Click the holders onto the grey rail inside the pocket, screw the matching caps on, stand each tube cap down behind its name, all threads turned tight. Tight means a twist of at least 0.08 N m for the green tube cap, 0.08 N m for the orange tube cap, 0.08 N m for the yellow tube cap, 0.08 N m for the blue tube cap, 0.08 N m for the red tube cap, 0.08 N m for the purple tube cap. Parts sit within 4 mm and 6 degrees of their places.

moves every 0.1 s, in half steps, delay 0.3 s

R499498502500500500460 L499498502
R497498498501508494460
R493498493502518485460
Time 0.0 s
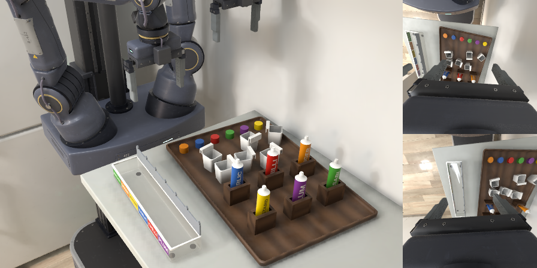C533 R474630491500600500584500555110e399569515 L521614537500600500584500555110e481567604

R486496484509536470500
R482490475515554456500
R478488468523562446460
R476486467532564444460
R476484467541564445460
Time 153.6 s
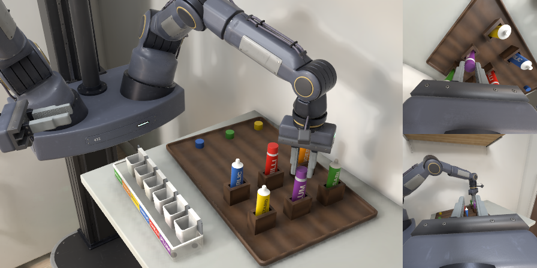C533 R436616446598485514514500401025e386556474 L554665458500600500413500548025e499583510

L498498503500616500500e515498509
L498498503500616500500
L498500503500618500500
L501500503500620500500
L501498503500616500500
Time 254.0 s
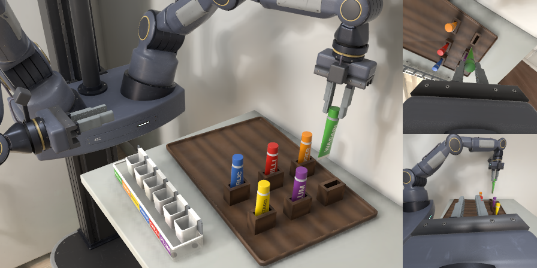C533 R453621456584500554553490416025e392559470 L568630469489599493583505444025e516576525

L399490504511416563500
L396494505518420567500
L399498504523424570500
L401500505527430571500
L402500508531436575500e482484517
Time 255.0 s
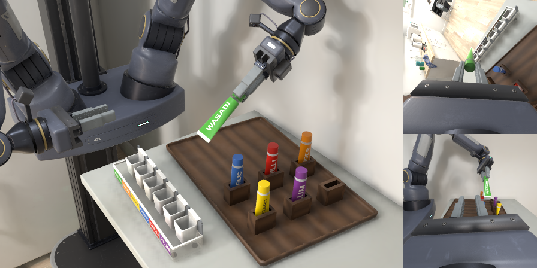C533 R453621456584500554554490417025e393559470 L516622471431557455513571570025e502555543

L408496509552478588500e499508478
L411496507549484584500e501512475
L430498507539490566500e504512479
L454498507527496544500e503510483
L478496505513500522500
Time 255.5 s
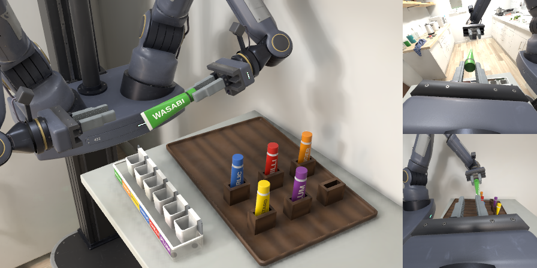C533 R453621456584500554554490417025e393559470 L490622473417518447449517585025e501554543

L492498505
hold
hold
hold
hold
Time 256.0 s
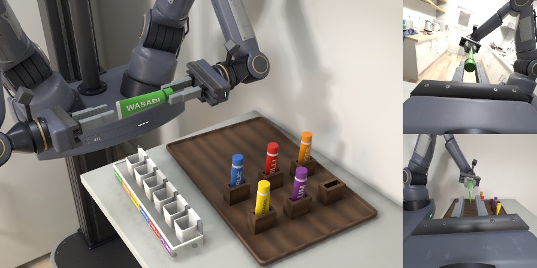C533 R453621456584500554554490416025e393559470 L480622474416500445446479582025e502556540

R500498504
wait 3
R517500515501500498500
R534504525
R539504528503498499500
R535500526
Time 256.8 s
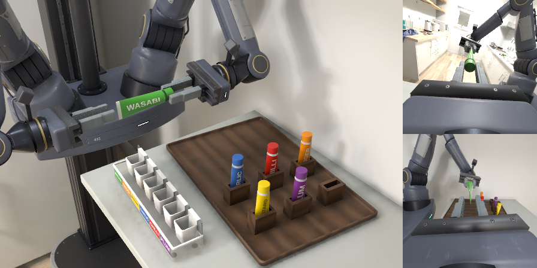C533 R453621457584500554554490416025e393558471 L480622474416500445446479582025e502556540

R527498521
R515498514
R507498507
hold
hold
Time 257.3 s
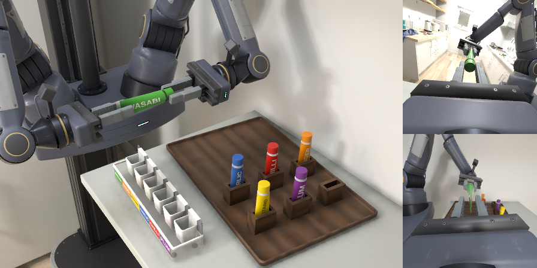C533 R462622462583498555555491417025e396558471 L480622474416500445446479582025e502556540

hold
R499498502500500500481
hold
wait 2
R498500503
hold
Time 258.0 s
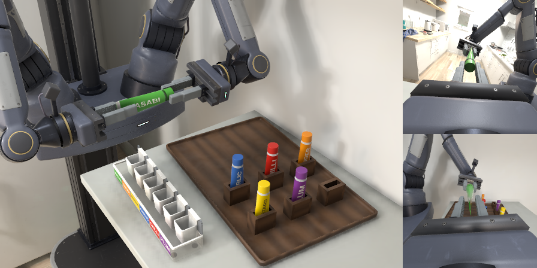C533 R463622463583498555555491417020e396558471 L480622474416500445446479582025e502556540

hold
hold
L499498502499500502509
hold
hold
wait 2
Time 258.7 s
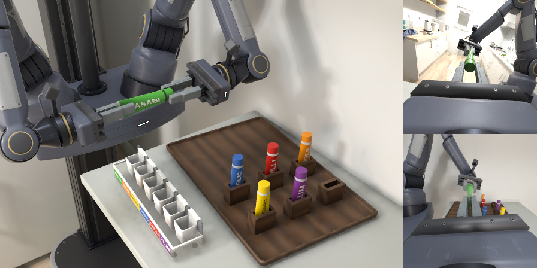C533 R463622463584498555555491417008e396558471 L480622474416500446447479582025e502556540

hold
L504496505
L513488510
L526482516502500497500
L540482522506500490500
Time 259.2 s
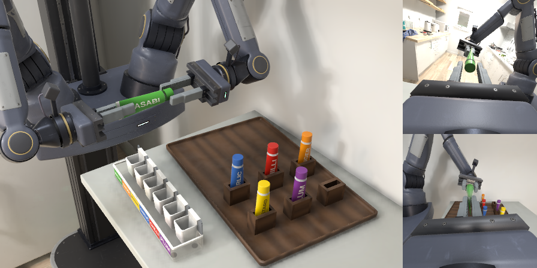C533 R463622463583498555555491417008e396558471 L480622474416500445447479582034e502556540

R499502506493500500500 L546494521514500481500
R499508513479500504500 L547516512521500469500
R499518525460498511500 L544536501527500460500
R498530538438494516500 L541548494530500455500e472492492
R494536548425488520500 L540556492532500452500e464494483
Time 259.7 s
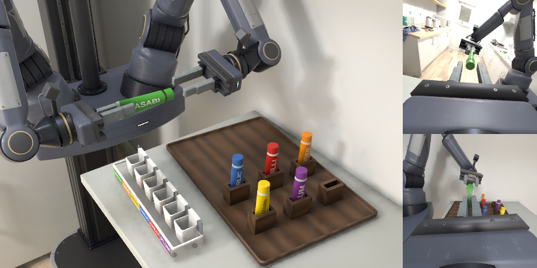C533 R463623463583501555555488417008e395557473 L489619478417512446444479580034e501553547

R491540549421482522500 L538558491533500450500
R490540548422476525500 L538558491532500452500
R490538548422468528500 L538558491533498450500
R489536545427462531500 L540556492533498450500
R487536544432460531500 L539554493532500452500
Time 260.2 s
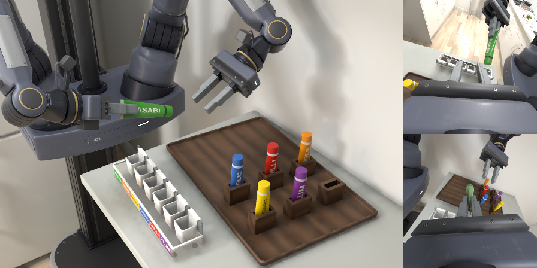C533 R462630473576541550565457437008e389548487 L499632476429554454437482576034e495551545

R487536544437456534500 L541552494532500452500e442520441
R487532541442452537500 L541550494532498452500e435528437
R486530543446446539500e544490539 L541548494531498453500e436536435
R484528542452446541500e559492545 L540544496529500457500
R485522536463454538500e562496540 L533534496523500462500
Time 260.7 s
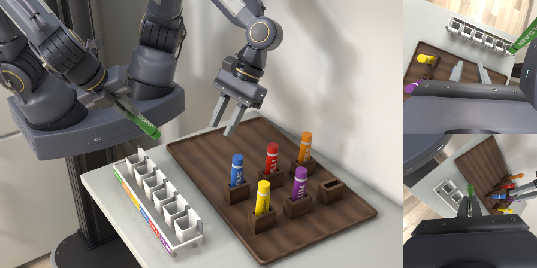C533 R459641485543585529590456496008e381543501 L510647473463590476430490571034e483554534

R490514524475466529500 L520522498516500474500
R493508515486480519500 L510512499508500486500
hold
R498500503499498502500
hold
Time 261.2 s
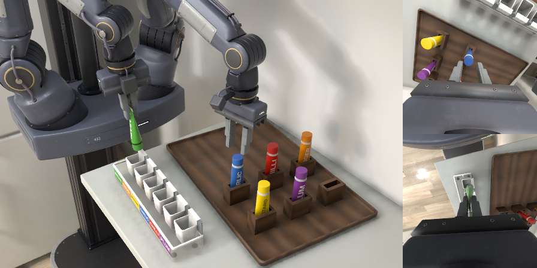C533 R456647494502600501588498548008e396542512 L519657471499600499428499569034e468564519

hold
hold
R497508501502500501500 L497516501
R496520502503498502500 L497532498
R497534501 L498534499
R497546501 L499528502
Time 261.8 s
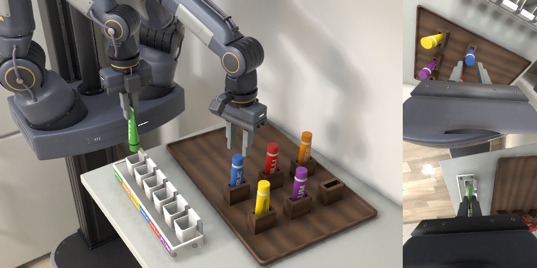C533 R456648494500600500587500549008e396542513 L520658471500600500428500569034e468564519

R498552503 L498514503
R498552503
R499542502
R499532502
R499522502
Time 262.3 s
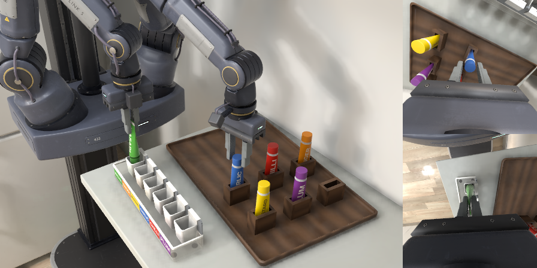C533 R455659494499600501586501550008e404543511 L519665471500600500428500569034e469567516

R499512502
R499504502
hold
hold
R499502502500500500518 L499500502500500500488
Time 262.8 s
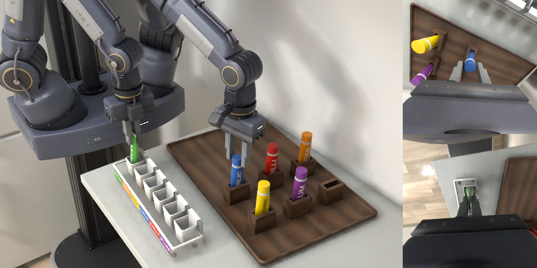C533 R455666494499600501586500550008e411545510 L519665471500600500428500569034e469567516

hold
hold
hold
hold
hold
R499486502 L499488502
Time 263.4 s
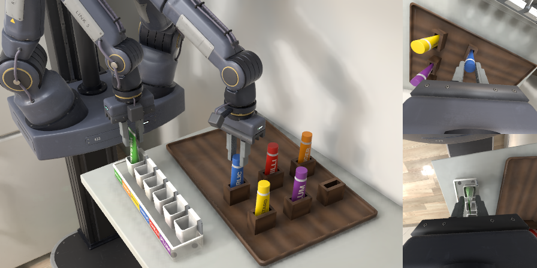C533 R455667494499600501586501550026e412545510 L519665471499600500428500569025e469567516

R499466502 L499470502
R499442497503504495500 L499448502
R500420493506510490500 L497426501
R498416480517524480500 L487416499494500510500
R499428467530540467500 L468418502482498526500
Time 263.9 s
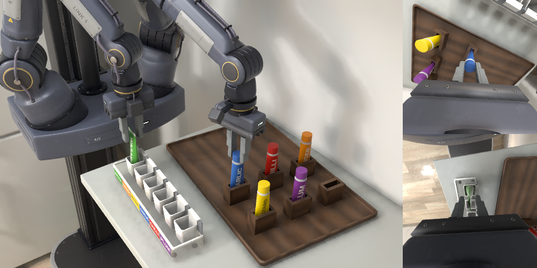C533 R456662494499600502587500550026e409545511 L519661471499600500428500569025e468566517

R499444455541552459500 L451432503472496542500e543454564
R500454451551556459500 L440444503467496555500e555460564
R501462449556552462500 L435458503464496560500
R501462449559548465500 L435464503464496560500
R499460448565546467500 L434466504463498561500
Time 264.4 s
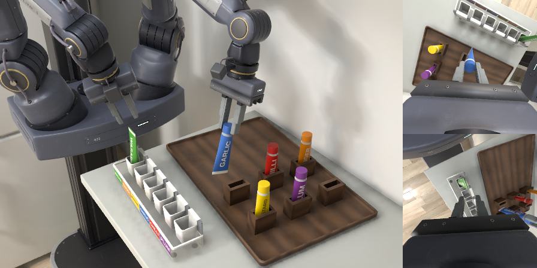C533 R455644486529593522593467516026e384543504 L512642471478596485427494569025e473556529

R498458450567542471500 L436464505464498560500
R498458450572536474500 L439462507464498560500e549504516
R496458449576530476500 L441462509464498560500
R493458446578524475500e553540417 L442462507465498561500
R493456446580518476500 L445460509466498559500
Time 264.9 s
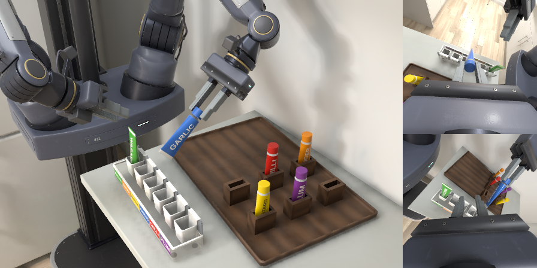C533 R455633472568557546573451452026e382546494 L495632472433561457434478572025e489550543

R494462456570510482500 L457466509471500548500
R493472470552504487500 L470474507479500534500
R495484485530500493500 L482484506488500520500
R498494496512500496500
R501498503
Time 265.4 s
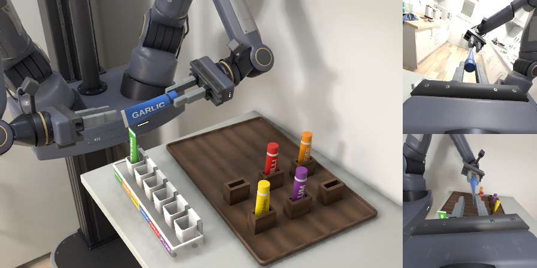C533 R453623458584507554555484418026e393556474 L481623473417507445446470579025e500555541

hold
hold
hold
R518502513503500499500
R534504525504500500500
R542502530503500499500
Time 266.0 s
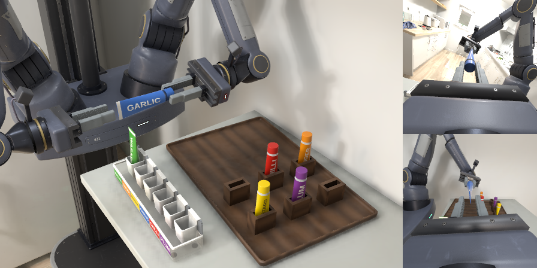C533 R453621456584500554554490416026e394559470 L480621474416500445448469580025e502556540

R537500527
R527500521500500500500
R517498515
hold
hold
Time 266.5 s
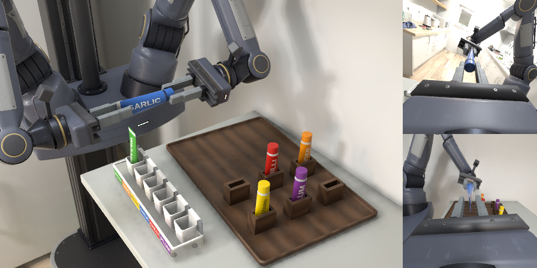C533 R461622462584498554554491416026e396558471 L480621474416500445448469580025e502556540

hold
R499498502500500500481
hold
hold
hold
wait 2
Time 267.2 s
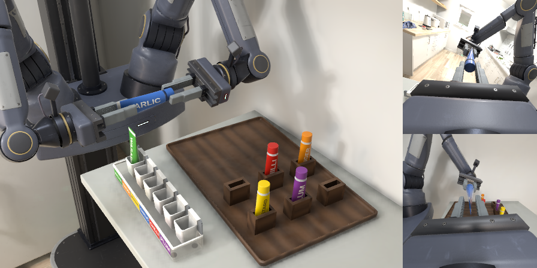C533 R463622463584498554554492416025e397558472 L480621474416500445448469580025e502556540

hold
R499500502500500500497
hold
hold
hold
L498498503500500500509
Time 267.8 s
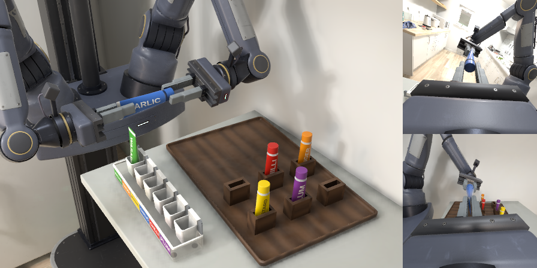C533 R463622463584498554554492416007e397558472 L480622474416500445448469580025e502556540

hold
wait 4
L504498505
L514496511
L531494519501500498500
L553496525504500493500e507498511
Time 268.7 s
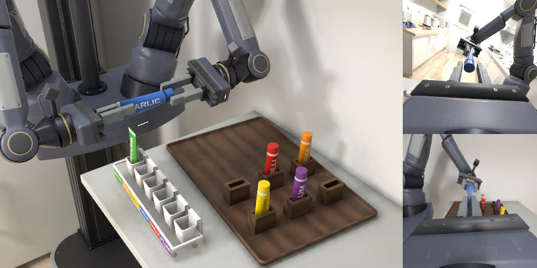C533 R463622463584498554554492416007e397558472 L480621474416500445448469580034e502556540

R502502504493500500500 L568510516513500482500
R505508503481500505500 L575528496523500467500
R511518502460498511500 L581544482527500456500
R518530501438492516500e505472543 L581552475529500452500
R521538501424486521500e508468552 L580554472532500452500
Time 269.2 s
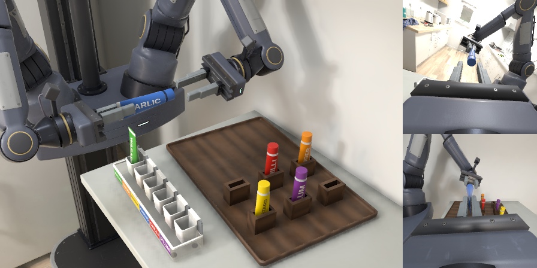C533 R463623463584501554554489417007e397557473 L492623477417512446445469578034e503556542

R521540501421482522500 L579552473532500452500
R519540500420476524500 L581552475533500450500
R517538499423470526500 L581550475530500450500e479532443
R516536496428464529500 L583548476530500450500
R515536495433458529500 L583548476532500452500
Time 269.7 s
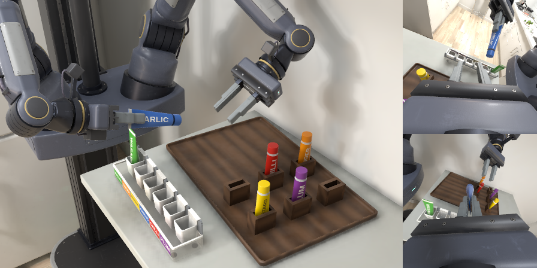C533 R468631463576542550565458437007e397551483 L512635471430555455434474571034e501558535

R515534495438454532500 L583546476532500452500
R513532494440450536500 L585546477530500450500
R512530496446448539500e580508549 L582544477529500452500
R512528496451446543500 L578540480529500457500
R509524496462454540500 L563532485524500465500
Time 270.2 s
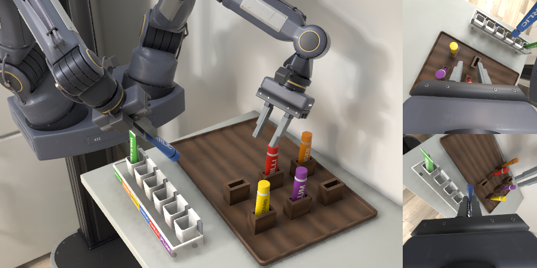C533 R472641461543585529589456496007e404548494 L535648464463590477425486565034e496569520

R505516496474466531500 L543522491516500474500
R501508498486480519500 L521512496508500484500
R497502501 L505502499
hold
hold
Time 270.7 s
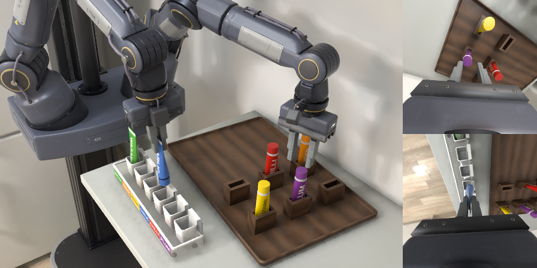C533 R476648459503600502588496547007e423551505 L553657458497600499423498564034e495583508

hold
hold
hold
L496498502
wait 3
R498518503 L497516501
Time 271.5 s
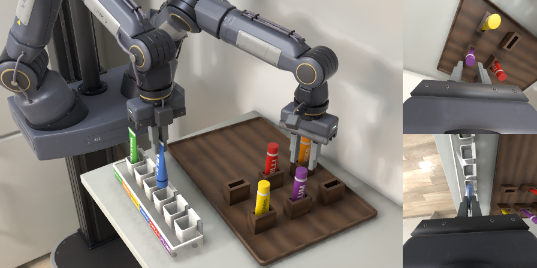C533 R476648459500600500587500549007e425552506 L554658458500600500423500564034e494584507

R498538503498500499500 L496532500
R498554503 L497536501
R498558503 L497524501
R498554503 L497514501
R497542501
R497528501
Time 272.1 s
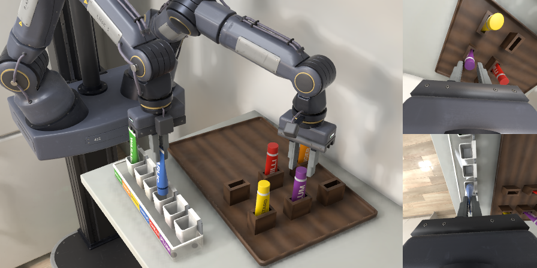C533 R476657460500600500587500549007e429555504 L554664458500600500423500564034e494586506

R499518502
hold
hold
hold
R499502502500500500518 L499498502500500500488
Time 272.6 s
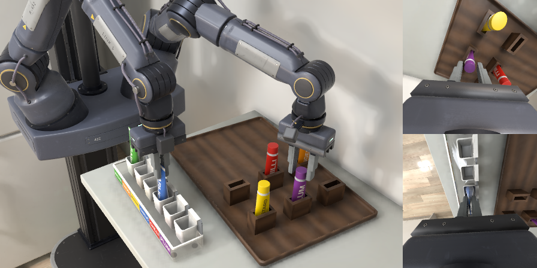C533 R475666460500600500587500549007e432557503 L554665458500600500423500564034e494587506

hold
hold
hold
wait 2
R497486501 L496488502e498504496
R497466501 L497468501
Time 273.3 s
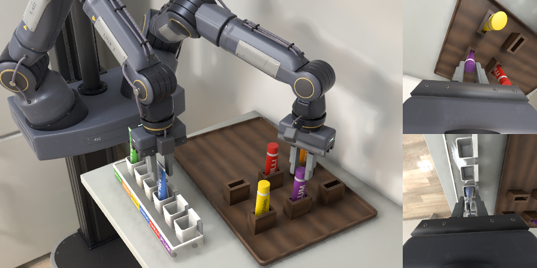C533 R476666460500600500587500550025e433557502 L554665458500600500423500564025e494587506

R496442502503504495500 L497444501
R495422501506512490500 L498422503
R486418501517524480500 L485408505496500507500
R477428500531540465500e414468471 L461406507489500519500
R471442498542552458500 L430416511479498534500
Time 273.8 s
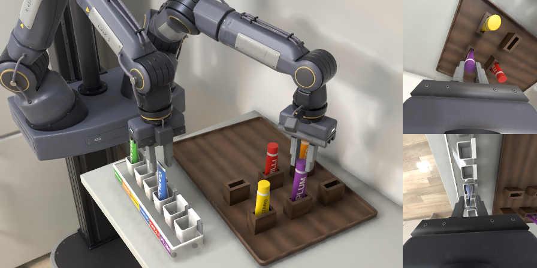C533 R475656460504600502589496546025e426553504 L554655458500600500423500564025e493583507

R471452498551554459500 L398436517471496548500
R472458499556550462500 L383456522466496556500e491430565
R471462498560546464500 L378466524461498560500e498438564
R471462498565544467500 L375470524460498565500
R469460497570540470500 L377472526463496564500
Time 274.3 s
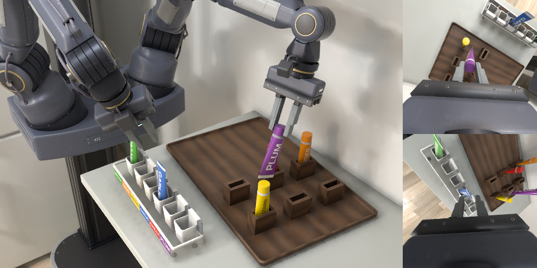C533 R469640459543585528590456495025e402547494 L534636461468592479424488563025e492566521

R467458496573534472500 L378470527463496564500
R465458495577528474500 L380468528461498563500
R465458495578522475500 L384468530461498563500e523494528
R464456494579516478500 L385468531463500564500e520504510
R468462495570508482500 L403470528469500554500e518510497
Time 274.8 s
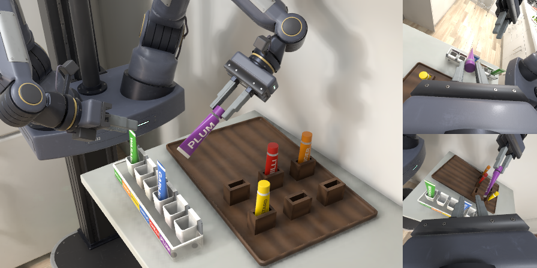C533 R460630458576542549565458436025e394551482 L501628468426547452435469569025e496555538

R476472497553502486500 L432478519478500540500
R486484501530500493500 L462488512486500522500
R493494503512500496500 L486496508494500510500
R500498504 L497498505
hold
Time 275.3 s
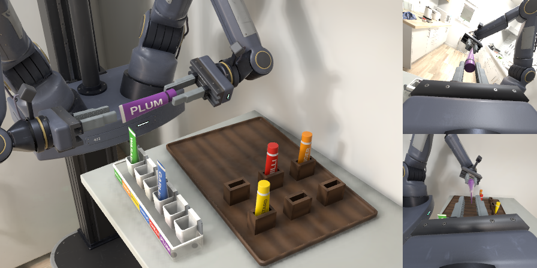C533 R453622456584502554554488417025e394558472 L480622473416503446449462577025e499555539

hold
R515500514502500501500
R532502524
R541500529e523498509
R537498527
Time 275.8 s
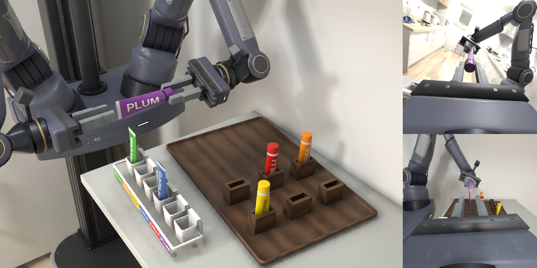C533 R453621456584500554554490417025e394559470 L480621473416500446450462578025e500556538

R527498521500500500500
R515498514
R506500509
R502500504
hold
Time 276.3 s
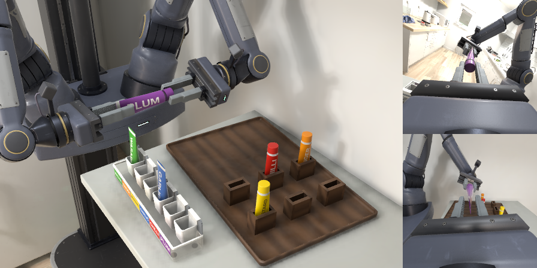C533 R462621462584499555554491416025e397558472 L480621473416500446450462578025e500556538

hold
R499498502500500500481
L498498503
hold
hold
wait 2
